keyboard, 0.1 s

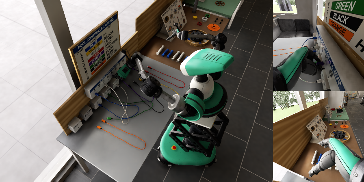R 290 1088 1435, -60 71 37, 52 0 85, 96, tips 15 -12 123, 21 106 124, 4 106 125, -13 107 122, -28 104 102. L -165 1139 1024, -57 77 27, 43 1 90, 0, tips 12 -39 123, 15 -61 126, 7 -45 63, -10 -43 56, -22 -42 51. Base. Camera 1353, 0 79 61, 100 0 0

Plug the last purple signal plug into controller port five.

L> a1 w1
